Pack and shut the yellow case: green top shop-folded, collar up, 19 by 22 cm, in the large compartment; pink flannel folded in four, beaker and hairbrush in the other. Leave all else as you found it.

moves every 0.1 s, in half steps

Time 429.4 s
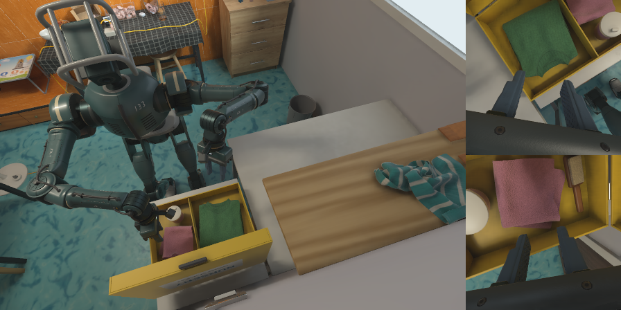C560 R425705284507596474526473407035e347655311 L479670327496593463414516549045e519649406

R500462500e500460500 L500462500e500460502
R500452500e500454500 L500452500e500456498
R500444500e500450500 L500444500e499452496
R500448500e500452500 L500448500e500452498
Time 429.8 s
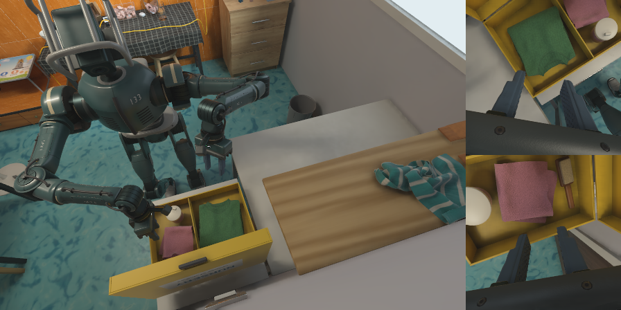C560 R425694285508596474526472408035e347645311 L479659327496593463414516549045e519639405

R500454500e500454500 L500454500e500454500
R500456500e500456500 L500456500e500456500
R500458500e500458500 L500458500e500458500
R500462500e500460500 L500462500e500460502
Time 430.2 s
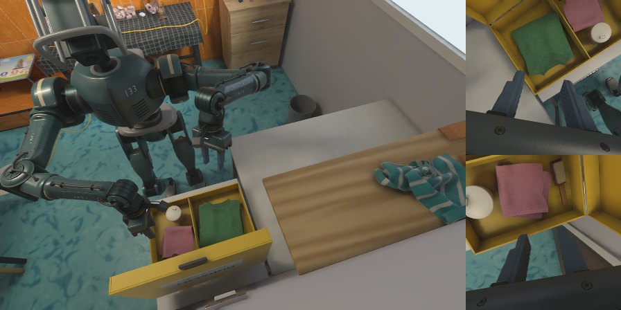C560 R425684285507596474526473408035e347635311 L479649327496593463414516549045e519629405

R500474500e500466500 L500472500e501464504
R500488500 Le501480504
hold
hold
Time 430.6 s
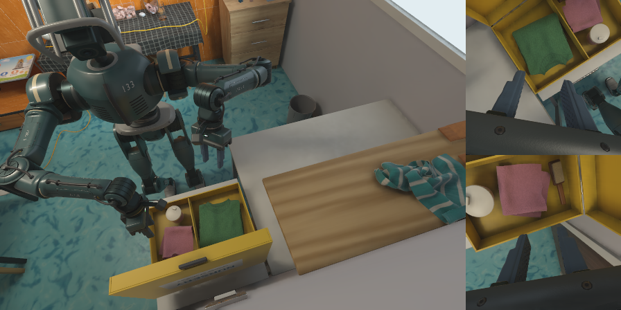C560 R425682285507596474526473408035e347630311 L479647327496593463414516549045e519624406

hold
hold
R472494504 L491470479498512498497
R445492508502500502500 L484442458497524494496
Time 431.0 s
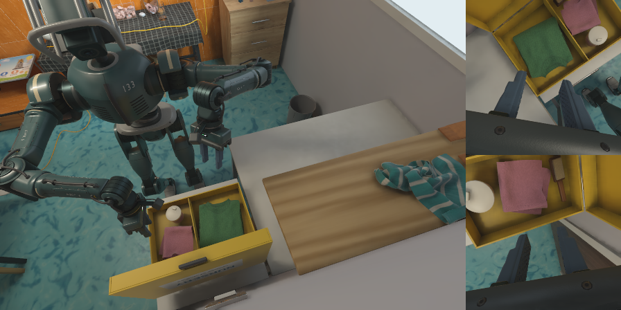C560 R421681285507596474526473408035e344630311 L478642324495592462418518554041e518624404

R435492510504500501500 L479436451497526492497
R435494512506500501500 L480444448495526493496
R437494513 L484452446495528493497
R437494513504500501500 L486458444495528491496
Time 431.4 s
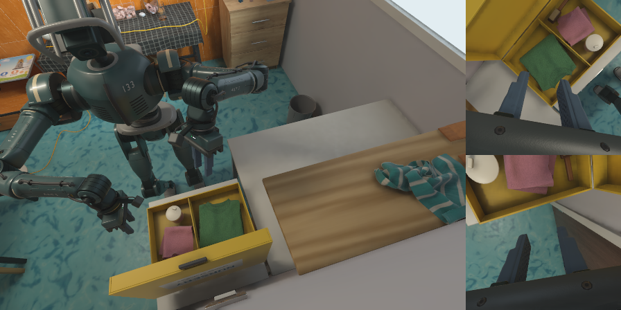C560 R407680288507597476527476407035e330630310 L473630312492592461432524569034e514618391

R435496514506502501500 L486466444495526491500
R436496516506502501500e440496507 L487472441495526493497
R438498515504500501500e443490510 L491480439495526493500
R438498515504500501500e443496512 L491490439497526492500e469490456
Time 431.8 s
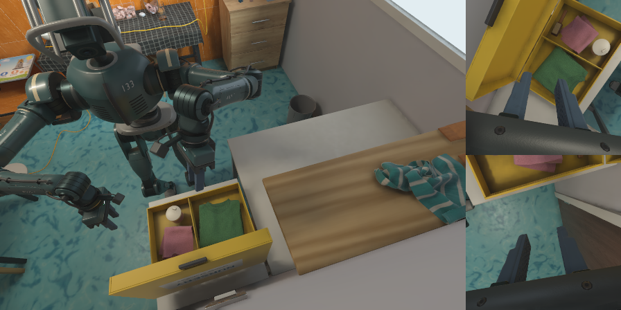C560 R393679291506598480526479406035e316629311 L471626299489591460449529581030e507614380

R438500515505500503500 L493498436497522494500e469490456
R438498515504500501500 L492500432495516497497e470490460
R436502518504500501500 L494510430495514497500
R438500517504500501500 L497512428497514494500
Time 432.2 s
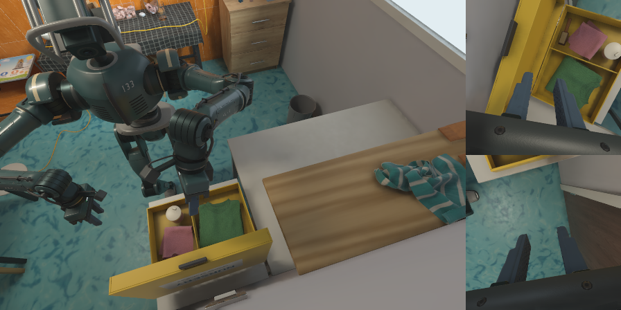C560 R379679295505598483526482405035e303630315 L469626284486590460461533586027e500612370

R438500517504500501500 L499518423497514494500
R436500518504500501500 L498522421497514496497
R436500518504500501500 L500528419497514496500
R442500517504500501500 L501532423495512497500
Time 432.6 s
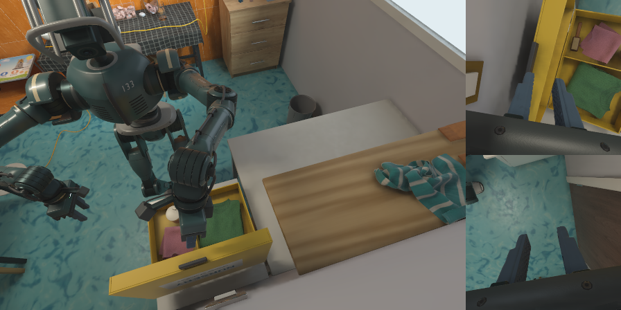C560 R364679299504599486526485405035e290630322 L469632266484590460472534590024e487612358

R465500511 L501522453495508497500
L502508486
L504500499
hold
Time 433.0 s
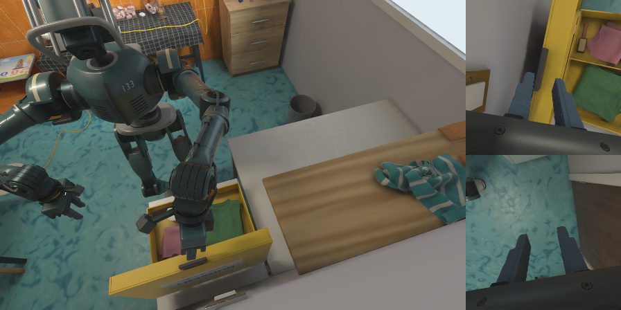C560 R362679300504599486527486405035e286631325 L469634263484590459475536590024e482613354

L500502498
L499514490502498498500
L497526482503498495497
L497532480505498495500
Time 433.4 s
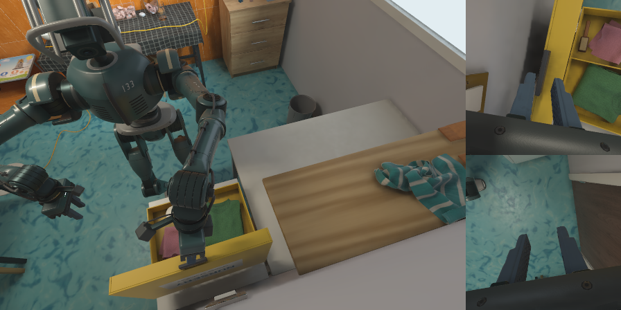C560 R362679299504599486526486405035e287631325 L469638260486591461475535590021e480614353

L497530482505498495496
L496526486
L496522488500498498496
L499522490
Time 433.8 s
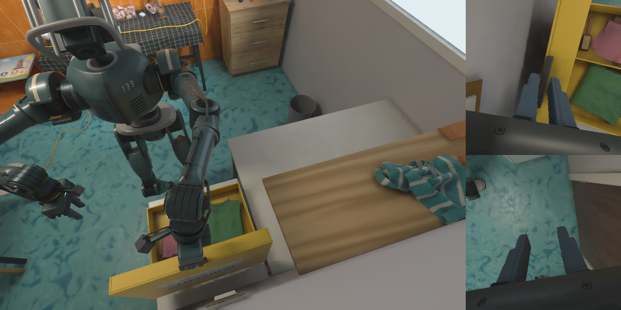C560 R362679299504599486526486405035e287631325 L468644257489592462474534590013e475616350

L499520494
L499510496
hold
hold
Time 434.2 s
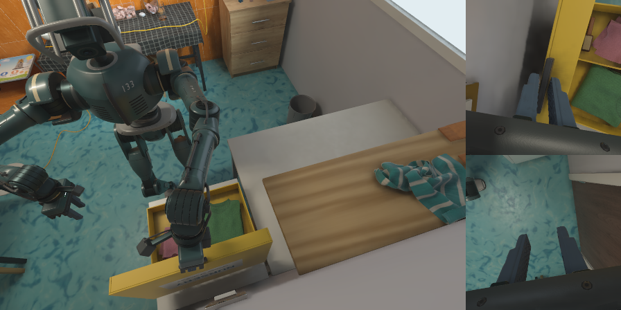C560 R362679299504599486526486405035e287631325 L468646256489592462474534590013e475617349

L495500519496502501500
L487504538492502499500e581512543
L489506550490500499500
L486506553492500501500
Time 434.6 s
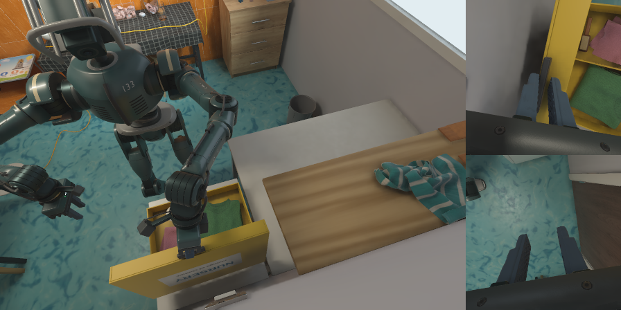C560 R362679300504599486526486405035e287631325 L466646264489589457475540588014e488619357

L484510553490502503500
L484512555488504504500
L484514557488504504500
L482516555488504504500
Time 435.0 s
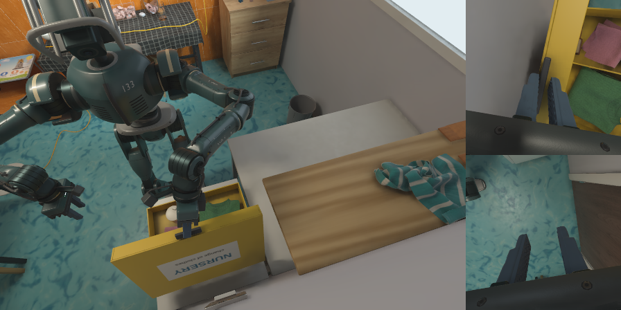C560 R362679299504599486526486405035e287631325 L462649277487585449476547585013e501624368

L483516551488504502500
L486516544490504501500
L488518542490504503500e529508542
L488518540490504503500e527508543
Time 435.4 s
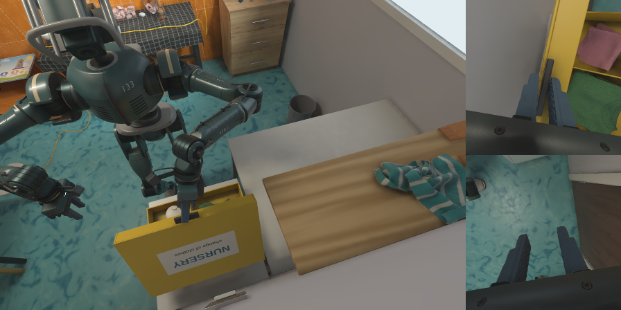C560 R362679299504599486526486405035e287631325 L459653287484580442477554581014e509627378

L489518536490504501500e521518535
L489518534488504502500e519518536
L491518532488504502500
L493518531490504501500
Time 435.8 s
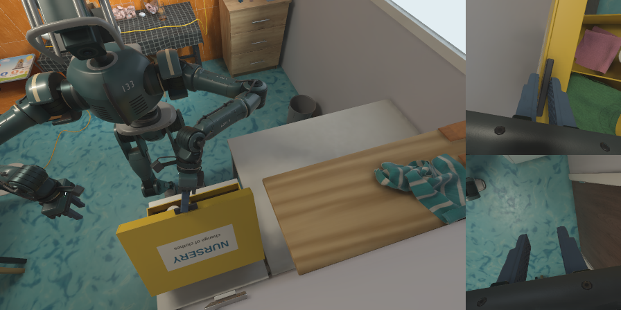C560 R362679299504599486526486405035e287631325 L457656294481574436478561576014e513631386

L492520529490502499500
L492518527490502499500
L494512517494502501500
hold
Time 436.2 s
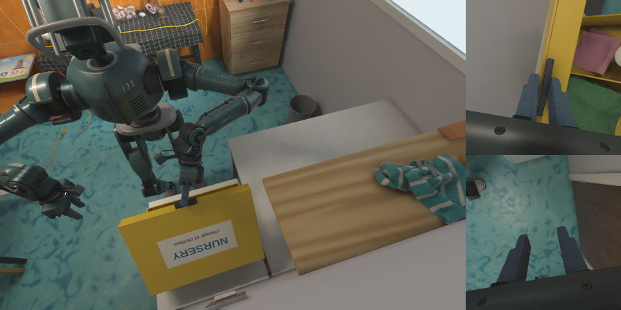C560 R362679300504599486526486405035e287631325 L456659299480570431479565573014e516634392

hold
L500500498500500500500
hold
L500502502498500500500
L496512515492502501500
